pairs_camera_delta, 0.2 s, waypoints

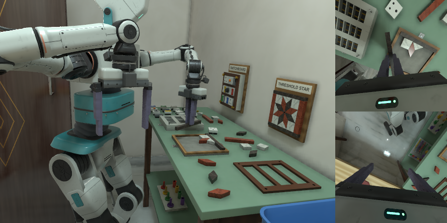R -126 45 653, -6 97 24, 83 -9 55, 128. L 105 48 1086, -6 97 25, 73 21 -65, 14. Base. Camera 392, 6 -97 -25

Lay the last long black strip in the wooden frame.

R: position x=+0 y=+0 z=+0 | L: position x=-5 y=+10 z=-43 rotation rx=+0.5 ry=-19.4 rz=-5.0 grip=-14 | base forward=+0 left=+0 turn_left=+0.0
